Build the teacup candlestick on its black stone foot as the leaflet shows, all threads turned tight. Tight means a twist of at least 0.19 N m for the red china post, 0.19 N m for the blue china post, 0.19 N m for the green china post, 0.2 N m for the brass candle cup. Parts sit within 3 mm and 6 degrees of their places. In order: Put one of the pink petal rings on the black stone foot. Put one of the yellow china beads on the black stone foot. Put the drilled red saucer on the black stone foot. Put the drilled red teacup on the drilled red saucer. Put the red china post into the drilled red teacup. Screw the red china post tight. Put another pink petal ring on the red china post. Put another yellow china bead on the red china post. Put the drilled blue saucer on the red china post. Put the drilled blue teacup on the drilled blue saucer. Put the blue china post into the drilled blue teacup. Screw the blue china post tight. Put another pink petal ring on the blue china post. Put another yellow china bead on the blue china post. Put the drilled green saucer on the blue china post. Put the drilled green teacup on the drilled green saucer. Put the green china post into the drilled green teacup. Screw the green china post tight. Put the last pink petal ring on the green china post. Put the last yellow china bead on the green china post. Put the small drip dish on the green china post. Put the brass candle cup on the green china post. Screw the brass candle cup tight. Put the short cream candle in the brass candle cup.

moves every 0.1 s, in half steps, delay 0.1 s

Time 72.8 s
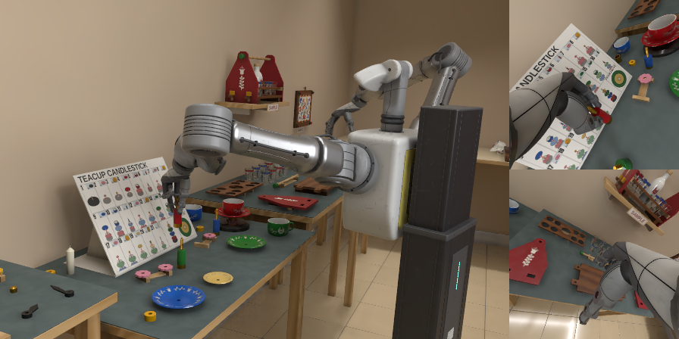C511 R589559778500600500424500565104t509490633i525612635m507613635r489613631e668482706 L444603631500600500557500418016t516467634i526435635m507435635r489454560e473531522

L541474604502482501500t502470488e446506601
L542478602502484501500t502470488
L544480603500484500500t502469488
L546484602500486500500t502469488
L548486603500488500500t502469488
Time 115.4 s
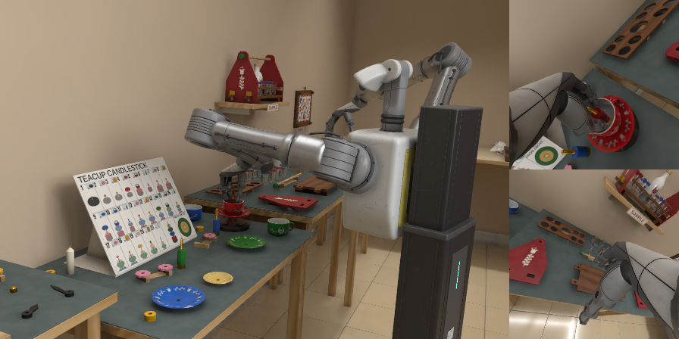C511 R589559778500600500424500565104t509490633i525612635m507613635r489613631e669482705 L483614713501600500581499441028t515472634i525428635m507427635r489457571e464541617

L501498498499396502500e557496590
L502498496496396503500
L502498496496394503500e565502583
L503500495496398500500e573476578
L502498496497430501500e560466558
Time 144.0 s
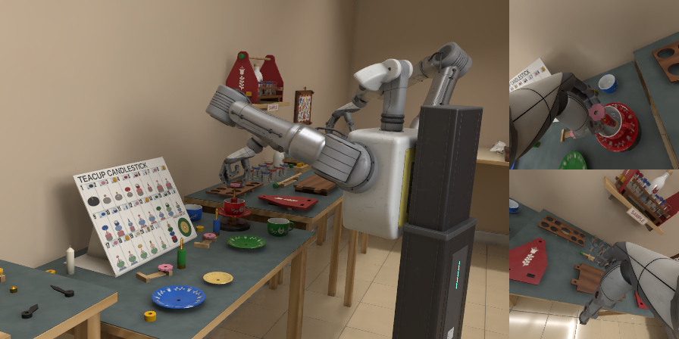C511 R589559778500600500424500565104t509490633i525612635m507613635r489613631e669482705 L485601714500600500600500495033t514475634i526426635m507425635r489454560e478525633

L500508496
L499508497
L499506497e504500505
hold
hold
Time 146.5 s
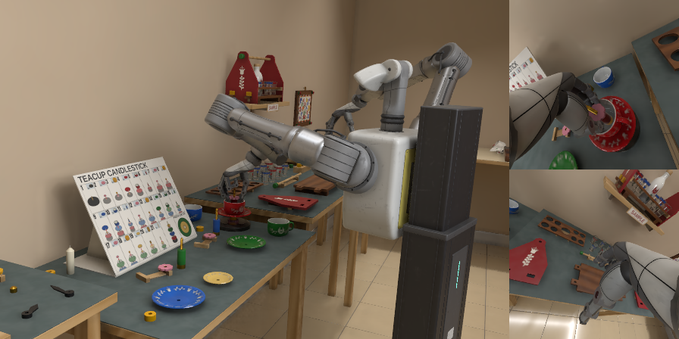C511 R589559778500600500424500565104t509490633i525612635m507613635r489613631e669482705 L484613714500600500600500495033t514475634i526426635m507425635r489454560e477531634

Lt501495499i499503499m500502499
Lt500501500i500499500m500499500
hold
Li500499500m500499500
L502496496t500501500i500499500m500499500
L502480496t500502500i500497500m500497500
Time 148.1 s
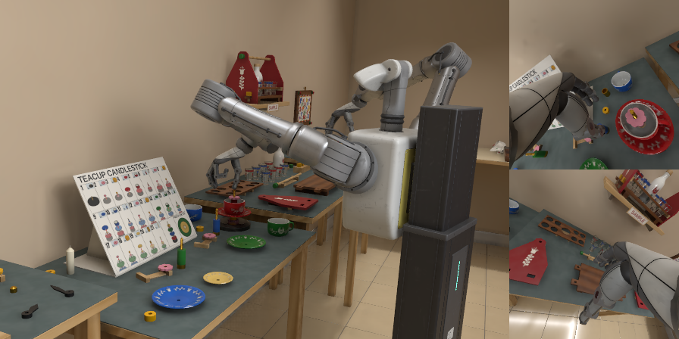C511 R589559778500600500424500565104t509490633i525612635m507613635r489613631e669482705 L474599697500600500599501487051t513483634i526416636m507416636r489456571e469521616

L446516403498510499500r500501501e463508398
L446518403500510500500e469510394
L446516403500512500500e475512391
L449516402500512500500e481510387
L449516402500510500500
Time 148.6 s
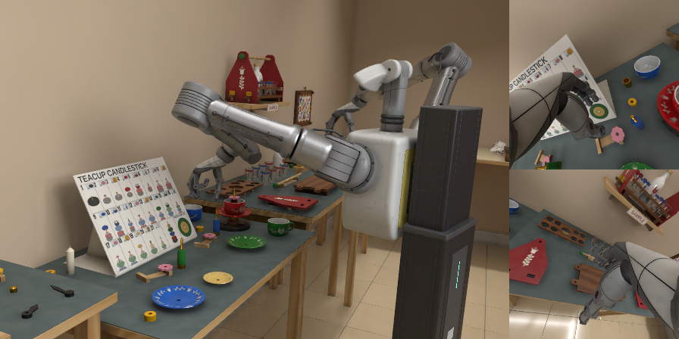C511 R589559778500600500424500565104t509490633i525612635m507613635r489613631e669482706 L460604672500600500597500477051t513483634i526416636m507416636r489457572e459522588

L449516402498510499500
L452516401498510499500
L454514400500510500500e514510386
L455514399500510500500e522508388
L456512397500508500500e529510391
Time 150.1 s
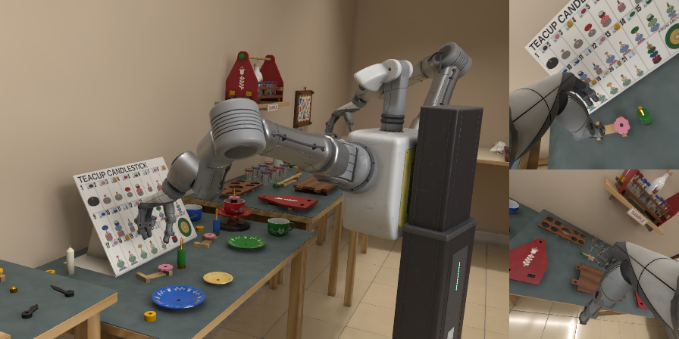C511 R589559778500600500424500565104t509490633i525612635m507613635r489613631e669482706 L435614590500600500588500453051t513483634i526416636m507416636r489457572e489528505

L509518390500510500500e578498448
L513520392500510500500e576498456
L516522394500510500500e569492466
L518524395498510499500e562484476
L518524395500510500500
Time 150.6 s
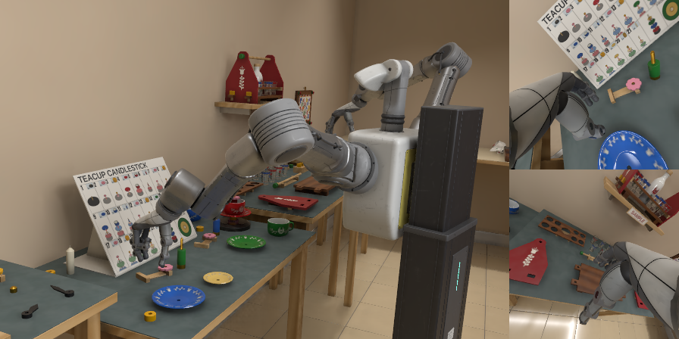C511 R589559778500600500424500565104t509490633i525612635m507613635r489613631e669482706 L437620561500600500583500445051t513483634i526416636m507416636r489457572e510527492

L516524394500510500500
L516524394500510500500
L518526399498510499500
L517526410498510499500
L512522432500508500500
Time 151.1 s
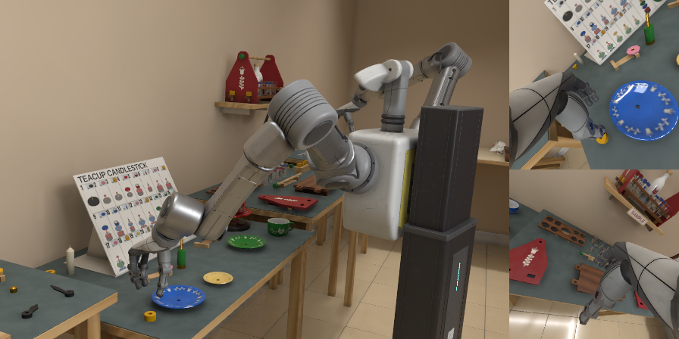C511 R589559778500600500424500565104t509490633i525612635m507613635r489613631e668482706 L442627534500600500578500437051t513483634i526416636m507416636r489457572e519518491

L507518456500506500500
L505510478
hold
hold
hold
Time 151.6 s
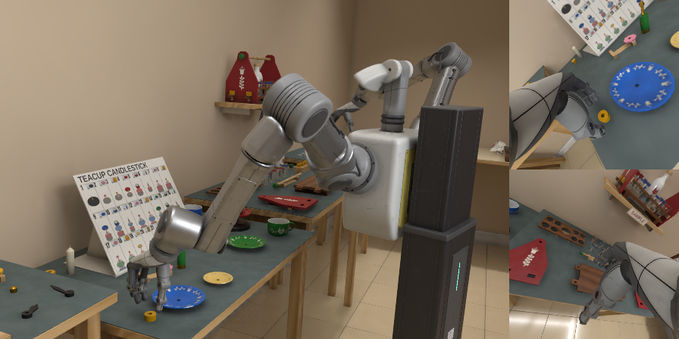C511 R589559778500600500424500565104t509490633i525612635m507613635r489613631e668482706 L443630525500600500575500434051t513483634i526416636m507416636r489457572e517515493

hold
L502498501
L503498504
hold
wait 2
L500506500t501496500i499504500m500504500
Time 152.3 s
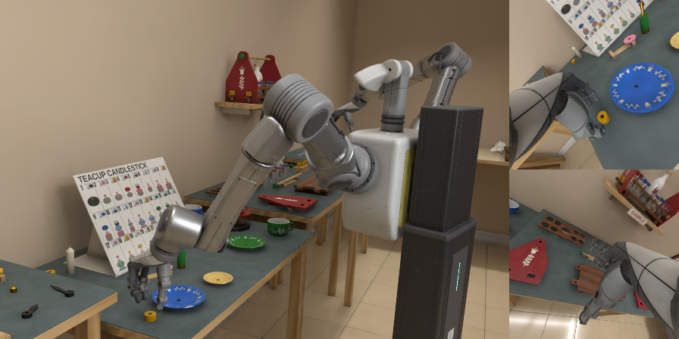C511 R589559778500600500424500565104t509490633i525612635m507613635r489613631e668482706 L443630526500600500575500434051t513483634i526416636m507416636r489457572e517515493

L500516500t501495500i499505500m500505500
L503524499t501495500i500505500m500505500
L503524499t501496500i500505500m500505500
L501522498t501496500i500505500m500505500
L501518498t501496500i500506500m500505500
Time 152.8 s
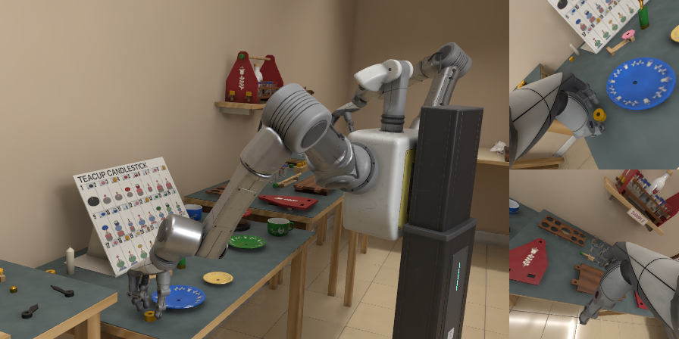C511 R589559778500600500424500565104t509490633i525612635m507613635r489613631e668482706 L443635526500600500575500434038t514477634i526422636m507422636r489457572e516520491

L502510501t501496500i500506500m500506500
L502502501t501496500i500506500m500506500
Lt501496500i500506500m500506500
Lt501496500i500506500m500506500
Lt501496500i500506500m500506500
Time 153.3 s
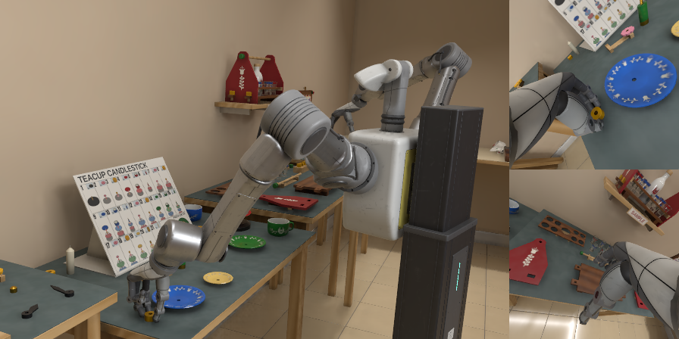C511 R589559778500600500424500565104t509490633i525612635m507613635r489613631e668482706 L443638526500600500575500434023t515471634i526431636m507431636r489457572e516523490

Lt500501500i500506500m500506500
Lt500495499i500502499m499502499
Lt501487497i499504498m499503497r500500497
Lt502480494i499505497m499505496
Lt502482495i498508497m500506497r500500497
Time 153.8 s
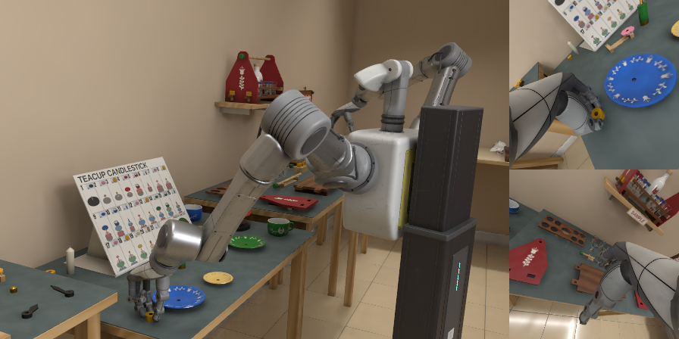C511 R589559778500600500424500565104t509490633i525612635m507613635r489613631e668482706 L443638526500600500575500434019t515469634i526434636m506434635r489457570e516522490

Lt501483495i498510497m500508497r500500497
Lt501485496r500500497
L502496501t501485496r500500497
L501482503t501484496r500500497
L500464509t501484495r500499497
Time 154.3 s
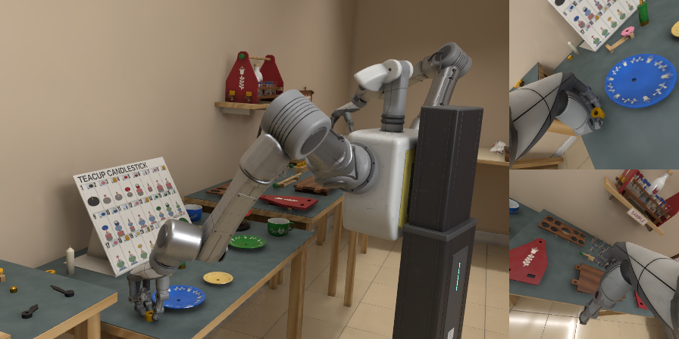C511 R589559778500600500424500565104t509490633i525612635m507613635r489613631e668482706 L443637526500600500575500434017t515468634i526434636m507435635r489457565e516522490

L498452535t501483495r500499497
L496446565t501483495
L493452588501498498500t501484495r500499498
L489460600t501484495
L488468606t501484495r500499499
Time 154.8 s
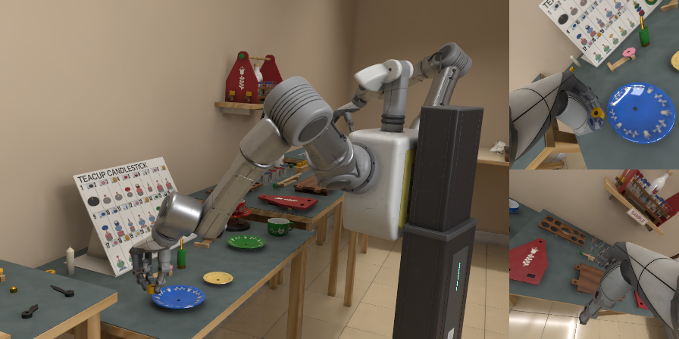C511 R589559778500600500424500565104t509490633i525612635m507613635r489613631e668482706 L441625541501600500576500435017t515468634i526434636m507435635r489455562e517517492

L490472607t500484495r500498499
L490474607t500484495
L489476609t500484495
L492476608t500484496
L495476607t500484496
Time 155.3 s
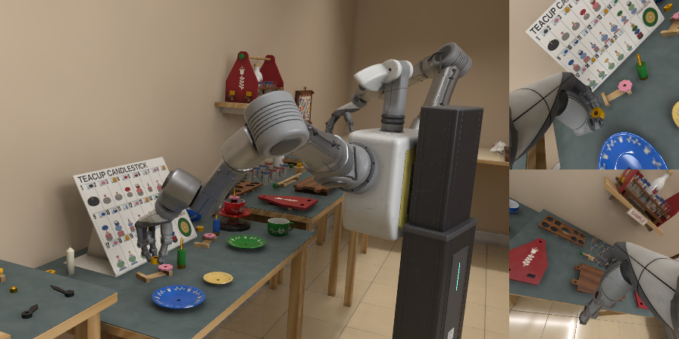C511 R589559778500600500424500565104t509490633i525612635m507613635r489613631e668482706 L438619570501600500576499435017t515468634i526434636m507435635r489453560e507523494

L498476609501502503500t500484496
L500476610501504503500t500483495
L504476610502506501500t500483495
L507476609500506500500t500483495
L511476607500508500500t500483495e431506564
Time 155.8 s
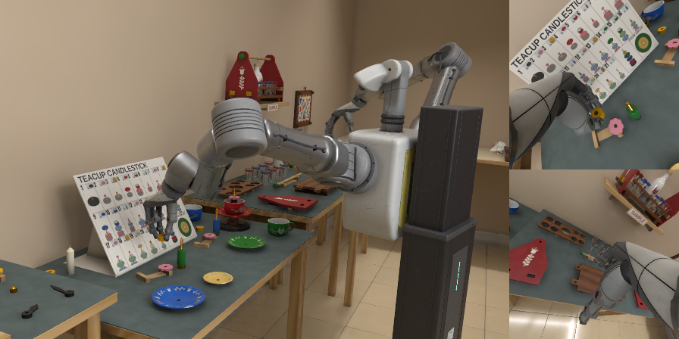C511 R589559778500600500424500565104t509490633i525612635m507613635r489613631e668482706 L438613599500600500574500433017t515469634i526435635m507435635r489453560e490528504

L515476607502510501500t500483495m500507498e435500570
L520474607502510501500t500483495e439498575
L524476607500510500500t500483495
L529478605500508500500t500483495m500507497
L534480605t500483495
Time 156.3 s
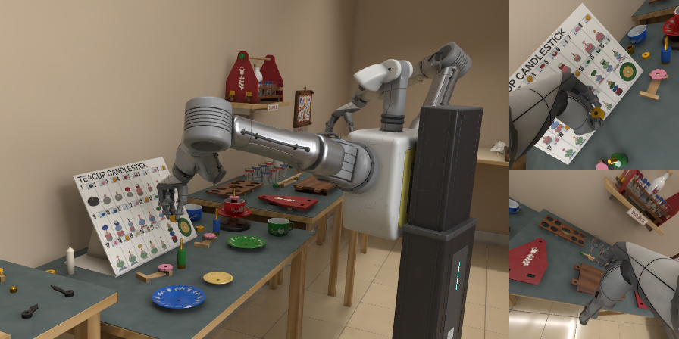C511 R589559778500600500424500565104t509490633i525612635m507613635r489613631e669482706 L442607628500600500568499427017t515469634i526435636m507435636r489453560e473528523

L537482602502502501500t500483495
L542484602t500483495
L546484600t499483495e463496603
L548486599t499483495e469492608
L548484599502498501500t499483495
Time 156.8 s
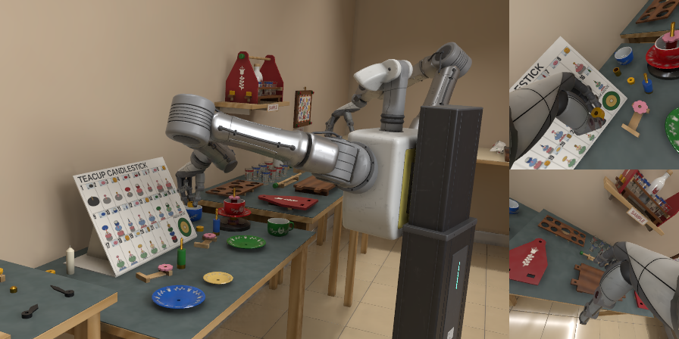C511 R589559778500600500424500565104t509490633i525612635m507613635r489613631e669482706 L453603655500600500567500426017t515469634i526435636m507435635r489453560e461528547

L549486597502496501500t499483495
L552488596500494500500t499483495
L555488595500494500500t499483495e498494618
L555488595502494501500t499483495e507492618
L555488595502494501500t499483495e512494616
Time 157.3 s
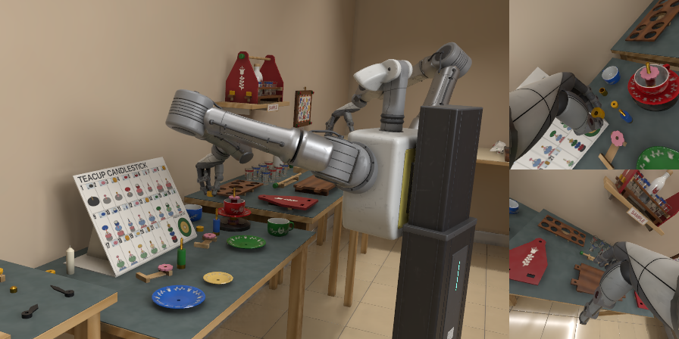C511 R589559778500600500424500565104t509490633i525612635m507613635r489613631e669482706 L466600681501600500570499429017t515469634i526435636m507435635r489453560e457527577

L555490595502494501500t499483495e518498615
L555490594502494501500t499483495
L553494590500496500500t499483495
L546496582500496500500t499483495
L536498561502496501500t499483495e529504571
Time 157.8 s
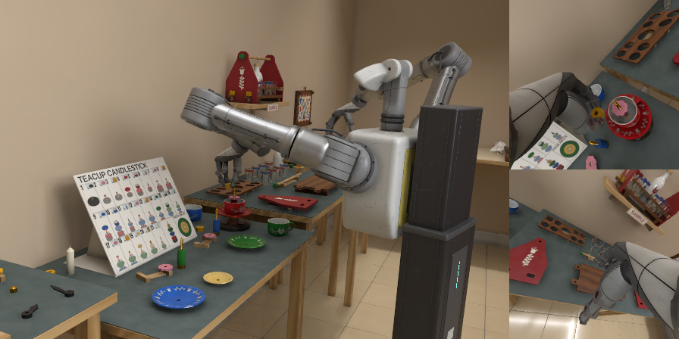C511 R589559778500600500424500565104t509490633i525612635m507613635r489613631e669482706 L480599706500600499574499433017t515469634i526435636m507435635r489453560e463526606

L525500540t499483495
L511500517t499483495
Lt499483495
Lt499483495
Lt499483495
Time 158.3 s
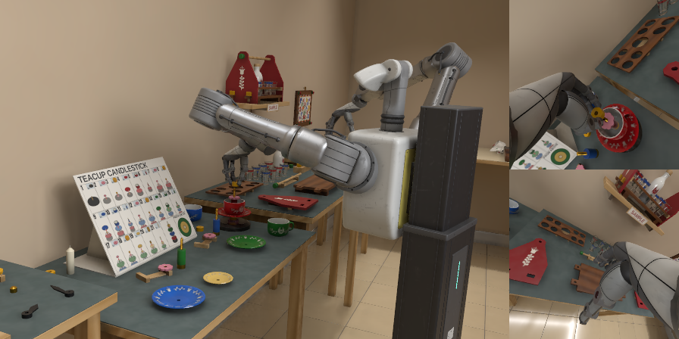C511 R589559778500600500424500565104t509490633i525612635m507613635r489613631e669482705 L485599714500600500575500434017t515469634i526435636m507435635r489453560e467527617

Lt499483495
Lt499483495
L500500496t499483495
L499500493t499483495
Lt499483495
Lt498483495
Lt498483495
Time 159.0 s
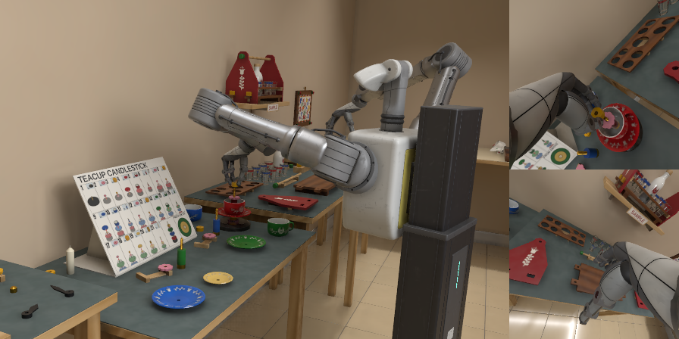C511 R589559778500600500424500565104t509490633i525612635m507613635r489613631e669482705 L484599714500600500575500434017t515469634i526435636m507435635r489453560e467527616

Lt498483495
Lt498483495
L498500499500498500500t498483495
L498504499t498483495
L498508499t498483495
L499508497t498483495
L499508497t498483495
L499508497t498483495
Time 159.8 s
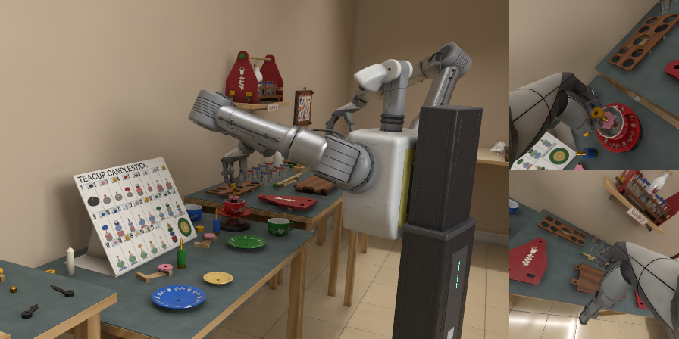C511 R589559778500600500424500565104t509490633i525612635m507613635r489613631e669482705 L484601714500600500575500434017t515469634i526435636m507435635r489453560e467528617

L501508498t498483495
L501508498t498483495
L501510498t498483495
L500510496t498483495
L500510496t498483495
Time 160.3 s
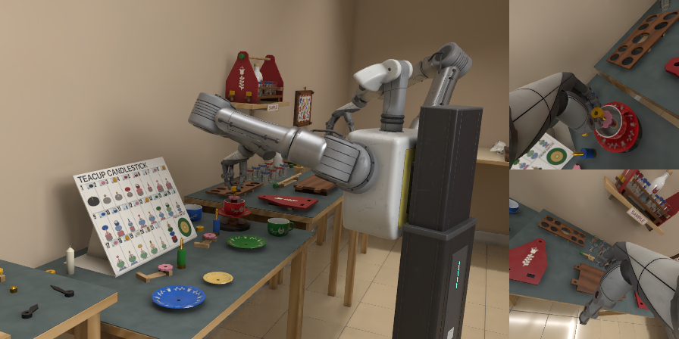C511 R589559778500600500424500565104t509490633i525612635m507613635r489613631e669482705 L484604714500600500575500434017t515469634i526435636m507435635r489453560e467530618

L499510497t498483495
L501510498t498483495
L501508498t498483495
L501508498t498483495
L499510497t498483495
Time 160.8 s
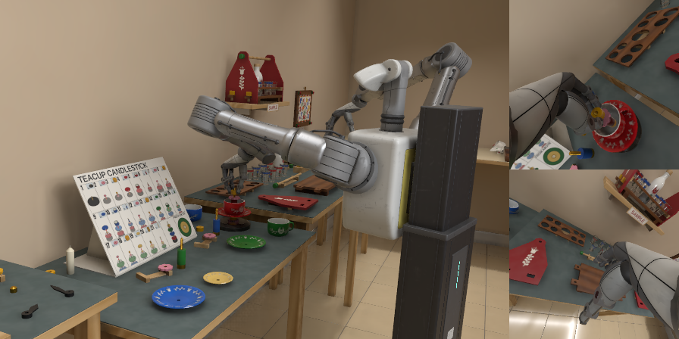C511 R589559778500600500424500565104t509490633i525612635m507613635r489613631e669482705 L484607714500600500575500434017t515469634i526435636m507435635r489453560e466532618

L500510496t498483495
L502508496t498483495
Lt498483495
Lt498483495
Lt497483495
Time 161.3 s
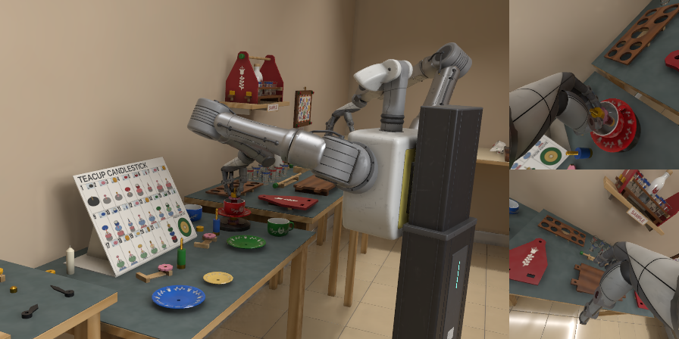C511 R589559778500600500424500565104t509490633i525612635m507613635r489613631e669482705 L484609714500600500575500434017t515469634i526435636m507435635r489453560e466534618

Lt497483495
L499498497t499492498i499505499m500503499
Lt500499500i500501500m500501500
Lt500501500i500499500m500499500
hold
Lt500500499i500499500m500499500
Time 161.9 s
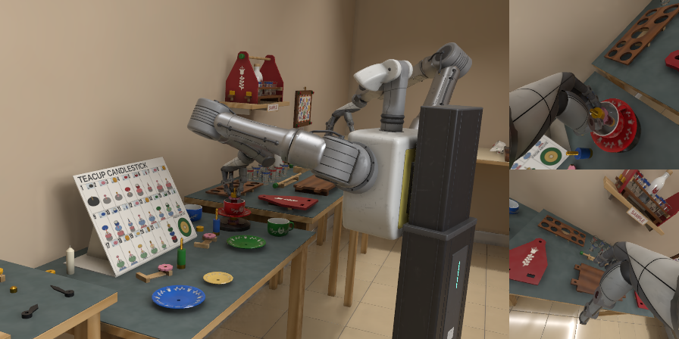C511 R589559778500600500424500565104t509490633i525612635m507613635r489613631e669482705 L484609714500600500575500434021t515471634i526433636m507434636r489453560e466534618

Lt500501500i500499500m500499500
L501488498t499504500i500495500m500494500e504488502
L501472498t499508500i500488499m500488499r500502505
L501458498i499490500r500503507
L500454496t500503500i499494500m500494500r500502508
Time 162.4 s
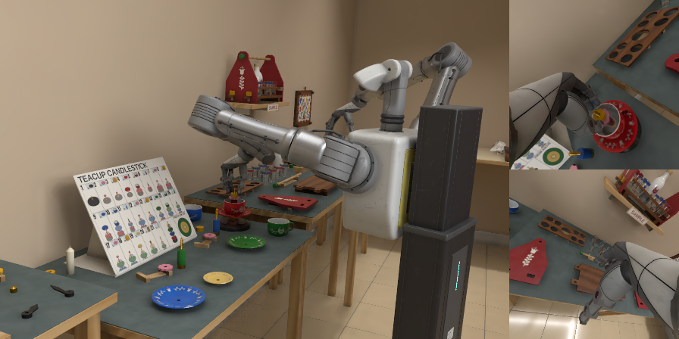C511 R589559778500600500424500565104t509490633i525612635m507613635r489613631e669482705 L484606714500600500575500434035t514476634i526425635m507425635r489455563e466532618

L493460487500506500500t500499500i500499500m500499500r500501506
L482474473500512500500
L468484452500520500500r500500502
L452488431500530500500r500500501e467494407
L444490417501536498500e468492387
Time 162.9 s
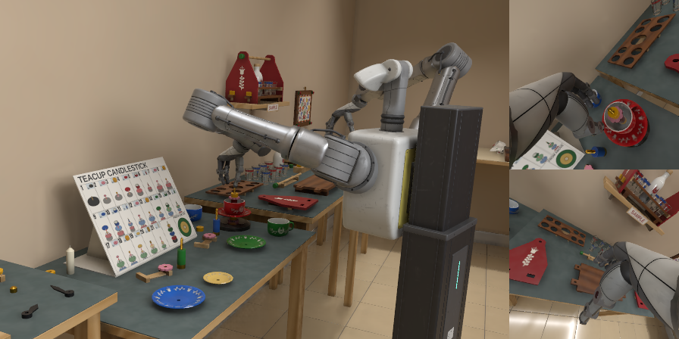C511 R589559778500600500424500565104t509490633i525612635m507613635r489613631e669482705 L479598707500600500568500426038t514477634i526422635m507422635r489456570e464527609

L438494410499536497500e473496378
L437496407498536499500e481498378
L440496406500536500500e491494381
L448498404501536498500
L454500400501538498500
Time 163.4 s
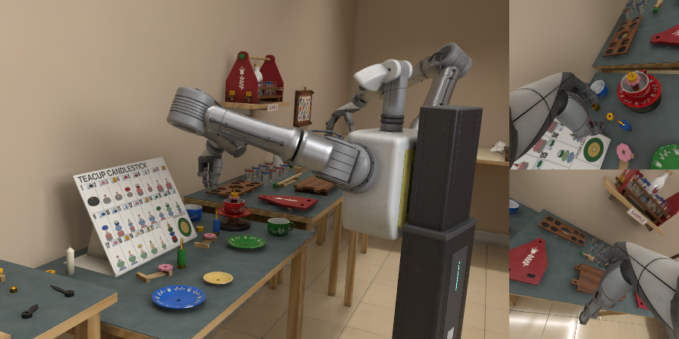C511 R589559778500600500424500565104t509490633i525612635m507613635r489613631e669482706 L463597684500600500539500408038t514476634i526422635m507422635r489456571e458525578

L463506396498538499500
L471508393498536499500
L483510393500536500500e526486410
L493514391500536500500
L502518391498534499500
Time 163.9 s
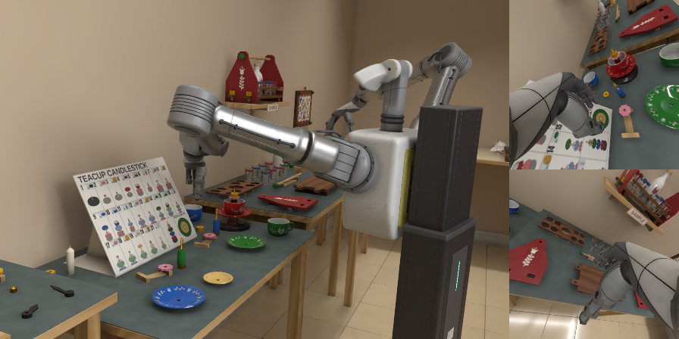C511 R589559778500600500424500565104t509490633i525612635m507613635r489613631e669482706 L456599657500600501507501400038t514476634i526422635m507422635r489456571e462523549

L508522392498532499500
L512522394498534499500
L512524394496534500500
L510524393496534500500
L508524392496536498500
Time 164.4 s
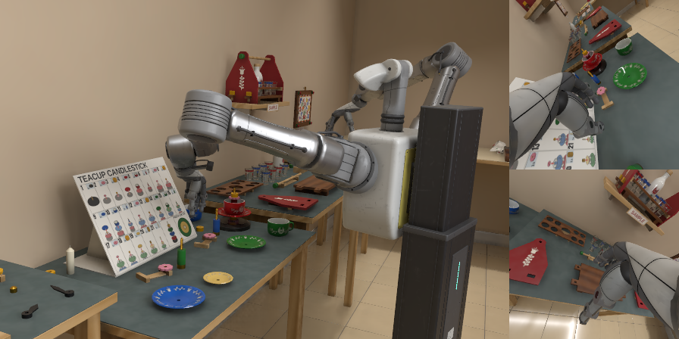C511 R589559778500600500424500565104t509490633i525612635m507613635r489613631e669482706 L457605628499600501477501403038t514476634i526422635m507422635r489456571e471524527

L505526393496538498500
L503526394496538498500
L503526394496536498500
L501528393496536498500
L498528394496538498500
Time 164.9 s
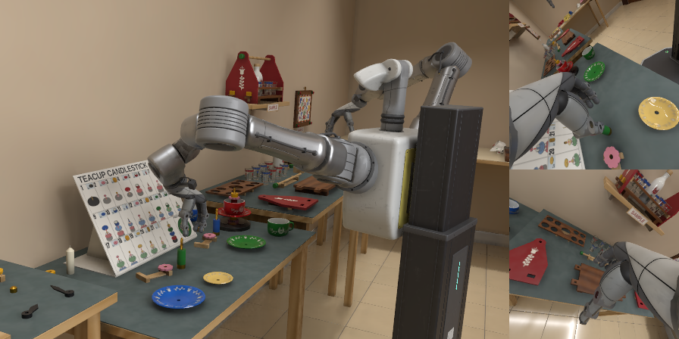C511 R589559778500600500424500565104t509490633i525612635m507613635r489613631e669482706 L458612600499600501447500415038t514476634i526422635m507422635r489456571e481526513

L498528394496540498500
L497528395496538498500
L496530394496538498500
L496530394496538498500
L496530394496540498500
